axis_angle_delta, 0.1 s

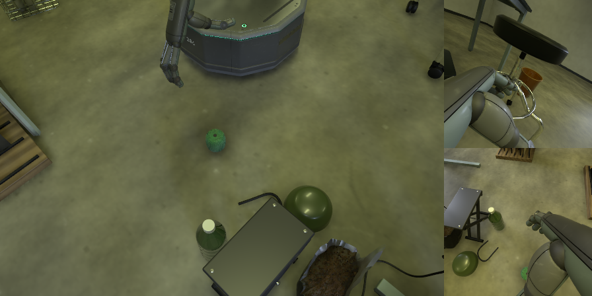R 404 -534 518, 49 33 -81, -6 -91 -42, 114, tips 18 -44 125, 25 154 125, 5 155 126, -15 155 122, -37 149 98. L 489 523 524, 65 -59 -48, -70 -71 -8, 114, tips 18 13 147, 25 -124 148, 5 -124 149, -15 -125 145, -33 -123 122. Camera 890 -942 1132, -39 34 -86, 71 70 -5

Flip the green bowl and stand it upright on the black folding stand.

right position: 0.0 0.1 -3.2; rotation: -0.17 -0.96 -0.24 0.1; thumb: 0.0 0.0 0.0; index: 0.0 0.0 0.0; middle: 0.0 0.0 0.0; ring: 0.0 0.0 0.0; little: 0.0 0.0 0.0
left position: 0.0 -0.1 -3.2; rotation: -0.41 -0.89 0.19 0.1
